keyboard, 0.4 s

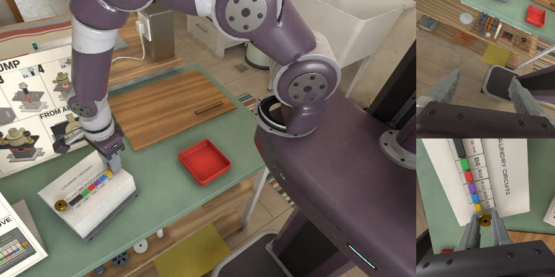R -226 586 417, 0 100 0, -77 0 64, 24. L 197 459 -80, -43 77 47, 68 -6 73, 94. Base. Camera 1489, 4 75 66, 100 -5 0

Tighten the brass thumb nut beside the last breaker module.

R> r1 e5 x24
